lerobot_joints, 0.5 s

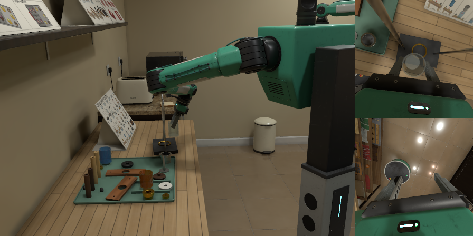R joints 17 115 -5 125 117 -87 30, 374 -446 1348, 0 0 -100, 0 -100 0, 110. L joints 69 41 -92 90 52 -87 124, 634 313 993, 15 39 -91, 93 -36 1, 57. Torso joints 842. Camera -974 1066 1555, 86 -42 -29, -44 -90 -3
{"right_j1.pos": 17.0, "right_j2.pos": 115.1, "right_j3.pos": -4.7, "right_j4.pos": 125.3, "right_j5.pos": 117.3, "right_j6.pos": -86.9, "right_j7.pos": 29.8, "right_grip.pos": 100, "left_j1.pos": 68.9, "left_j2.pos": 41.4, "left_j3.pos": -91.8, "left_j4.pos": 90.4, "left_j5.pos": 52.3, "left_j6.pos": -87.4, "left_j7.pos": 124.0, "left_grip.pos": 52, "t1.pos": 841.9}

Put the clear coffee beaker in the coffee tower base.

{"right_j1.pos": 17.2, "right_j2.pos": 115.1, "right_j3.pos": -4.7, "right_j4.pos": 125.3, "right_j5.pos": 117.4, "right_j6.pos": -87.0, "right_j7.pos": 29.8, "right_grip.pos": 100, "left_j1.pos": 68.3, "left_j2.pos": 39.4, "left_j3.pos": -92.7, "left_j4.pos": 79.2, "left_j5.pos": 52.5, "left_j6.pos": -80.5, "left_j7.pos": 117.5, "left_grip.pos": 46, "t1.pos": 841.2}
